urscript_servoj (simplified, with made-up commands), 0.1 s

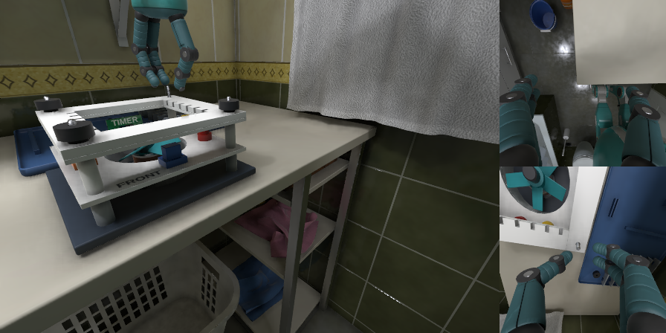R joints 103 68 -58 99 87 -96 34, 564 -220 863, 11 -1 -99, 93 34 10, 30, tips 0 -24 145, 12 23 146, -12 23 147. L joints 76 82 -18 131 -76 111 -21, 382 269 904, 0 -1 -100, 0 -100 1, 126, tips 0 75 145, 12 -74 147, -12 -74 147. Torso joints 344. Base. Head -40 26. Camera 160 -59 896, 69 -58 -44, -64 -76 0
right: servoj([1.8054, 1.1896, -1.0133, 1.7274, 1.5147, -1.6727, 0.5952])
right: rq_move(195)
right: set_thumb([0.000, -0.024, 0.145])
right: set_index([0.012, 0.023, 0.146])
right: set_middle([-0.012, 0.023, 0.147])
left: servoj([1.3192, 1.4334, -0.3115, 2.2840, -1.3199, 1.9313, -0.3671])
left: rq_move(0)
left: set_thumb([0.000, 0.075, 0.145])
left: set_index([0.012, -0.074, 0.147])
left: set_middle([-0.012, -0.074, 0.147])
set_torso([0.344])
set_base([0.000, 0.000, 0.0000])
set_head([-0.6998, 0.4512])

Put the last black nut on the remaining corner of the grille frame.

right: servoj([1.7374, 1.2334, -1.0168, 1.6827, 1.4621, -1.5866, 0.1231])
right: rq_move(194)
right: set_middle([-0.012, 0.024, 0.147])
left: servoj([1.3203, 1.4327, -0.3125, 2.2836, -1.3203, 1.9324, -0.3670])
set_base([0.000, 0.000, -0.0004])
